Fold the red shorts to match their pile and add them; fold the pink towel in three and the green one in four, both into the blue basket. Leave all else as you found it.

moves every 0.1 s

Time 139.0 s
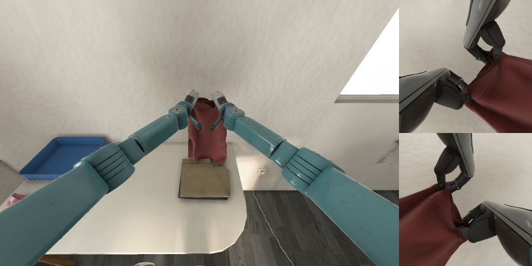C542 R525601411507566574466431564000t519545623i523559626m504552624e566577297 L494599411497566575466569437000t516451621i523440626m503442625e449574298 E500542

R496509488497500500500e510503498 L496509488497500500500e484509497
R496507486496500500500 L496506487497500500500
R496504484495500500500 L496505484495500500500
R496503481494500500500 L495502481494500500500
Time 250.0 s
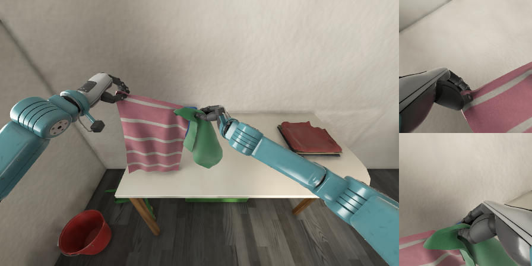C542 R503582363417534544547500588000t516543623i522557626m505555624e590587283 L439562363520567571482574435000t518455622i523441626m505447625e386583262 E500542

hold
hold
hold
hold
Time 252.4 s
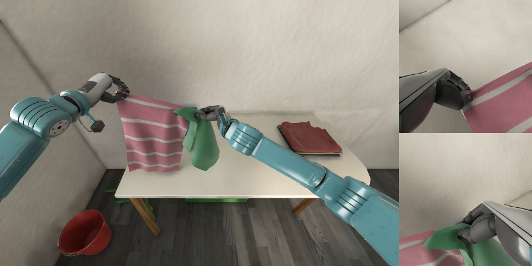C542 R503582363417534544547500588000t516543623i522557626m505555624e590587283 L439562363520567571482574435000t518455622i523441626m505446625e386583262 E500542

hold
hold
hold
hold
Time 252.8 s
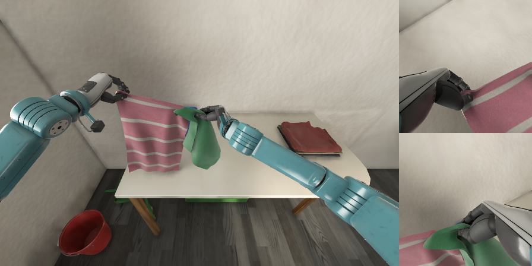C542 R503582363417534544547500588000t516543623i522557626m505555624e590587283 L439562363520567571482574435000t518455622i523441626m505446625e386583262 E500542

hold
hold
R514504500e512496496
R523506500
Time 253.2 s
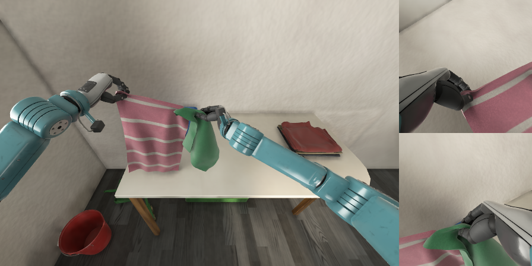C542 R504583363417534544547500588000t516543623i522557626m505555624e592586283 L439562363520567571482574435000t518455622i523441626m505447624e386583262 E500542

R520505501
hold
hold
hold
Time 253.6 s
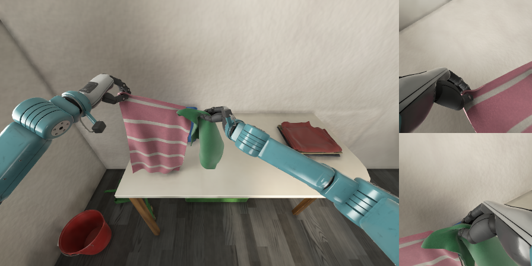C542 R507583362416533544546500589000t516543623i522557626m505555624e595586282 L440563363521567571482574435000t519455622i523441626m505449624e387583262 E500542

R509503501
hold
hold
hold
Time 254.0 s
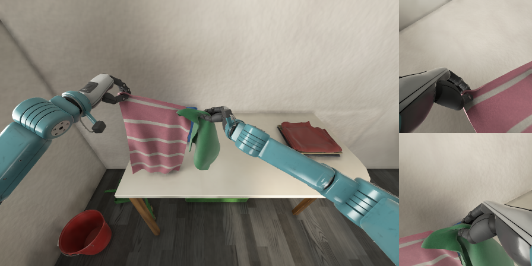C542 R507583362416533544546499589000t516543623i522557626m505555624e595586282 L440563363521567571482574435000t519455622i523441626m505449624e386583262 E500542

hold
hold
hold
hold
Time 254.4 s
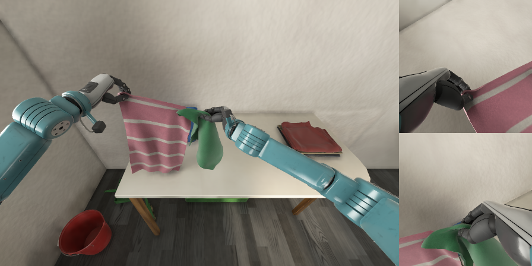C542 R507583362416534544546499589000t516543623i522557626m505555624e595586282 L440563363521567571482574435000t519455622i523441626m505449624e386583262 E500542

hold
hold
hold
hold
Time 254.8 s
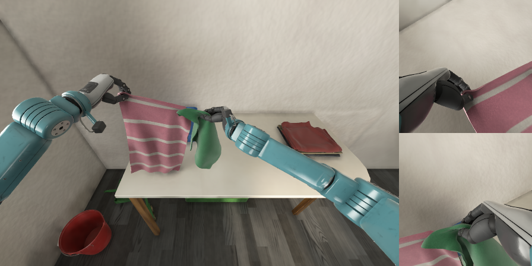C542 R507583362417534544546499589000t516543623i522557626m505555624e595586282 L440563363521567571482574435000t519455622i523441626m505449624e386583262 E500542

hold
hold
hold
hold
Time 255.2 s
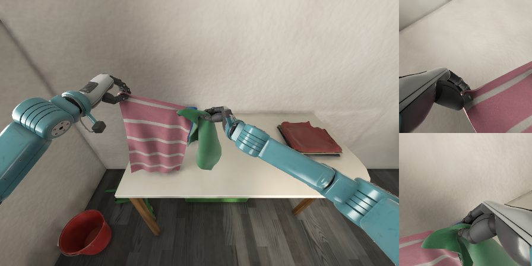C542 R507583362417534544546499589000t516543623i522557626m505555624e595586282 L440563363521567571482574435000t519455622i523441626m505449623e386583262 E500542

hold
hold
hold
hold
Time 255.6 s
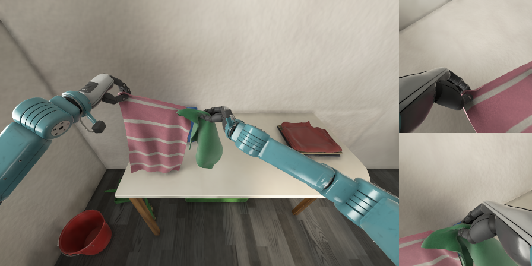C542 R507583362417534544546499589000t516543623i522557626m505555624e595586282 L440563363521567571482574435000t519455622i523441626m505449623e386583262 E500542

hold
hold
hold
hold
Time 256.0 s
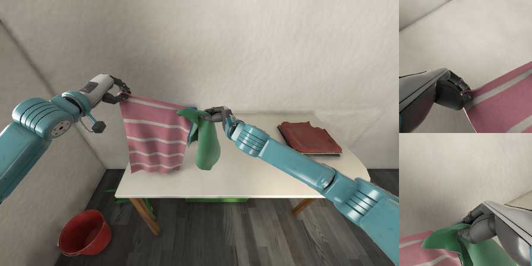C542 R507583362417534544546499589000t516543623i522557626m505555624e595586282 L440563363521567571482574435000t519455622i523441626m505449623e386583262 E500542

hold
hold
hold
hold
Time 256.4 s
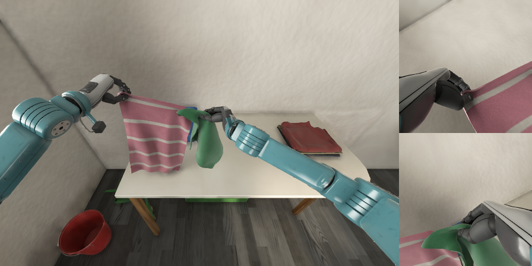C542 R507583362417534544546499589000t516543623i522557626m505555624e595586282 L440563363521567571482574435000t519455622i523442626m505449623e386583262 E500542

hold
hold
hold
hold
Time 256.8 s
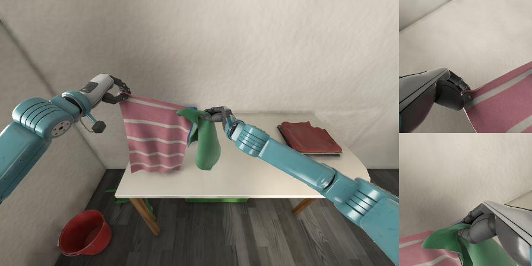C542 R507583362417534544546499589000t516543623i522557626m505555624e595586282 L440563363521567571482574435000t519455622i523442626m505449623e386583262 E500542

hold
hold
hold
hold
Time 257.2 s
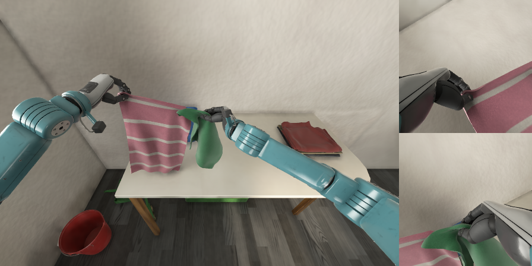C542 R507583362417534544546499589000t516543623i522557626m505555624e595586282 L440563363521567571482574435000t519455622i523442626m505449623e386583262 E500542

hold
hold
hold
hold
